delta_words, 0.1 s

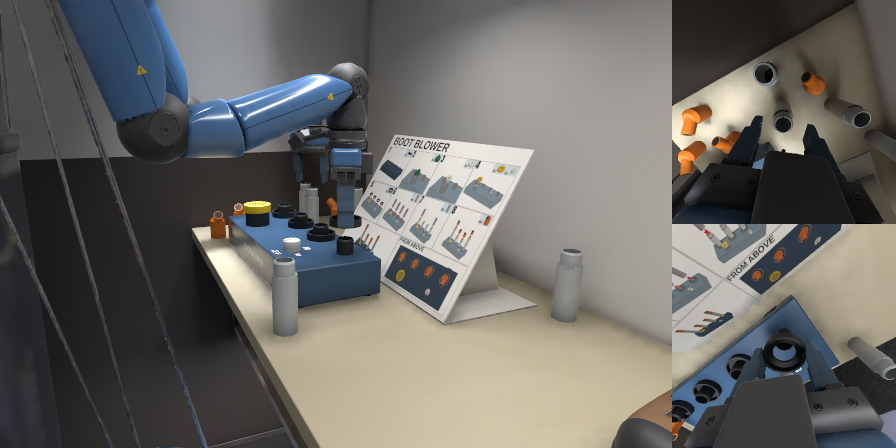R 18 193 840, 0 100 0, -3 0 -100, 56. L -64 189 1295, 4 99 15, 97 0 -24, 60. Base. Camera 330, 0 24 97, 100 -1 0

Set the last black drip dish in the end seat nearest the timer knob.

R down 4 tipaway 0 close 3 L right 0 B500500500
